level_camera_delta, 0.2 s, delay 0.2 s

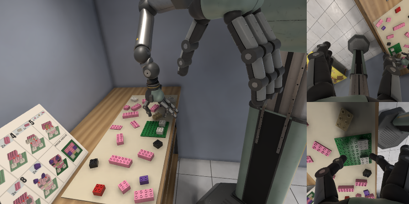R -34 468 752, 1 100 1, 96 -1 -29, 58, tips 0 -38 144, 23 99 132, 0 37 147, -23 99 132. L 91 103 263, 0 100 0, -61 0 79, 126, tips 0 76 145, 23 -74 147, 0 -74 147, -23 -74 147. Base. Camera 555, -5 46 88, 99 11 0

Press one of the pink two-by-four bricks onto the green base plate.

R489492592500513501501t500499500i500503498m500500500r500503498 L500500500 B500500500
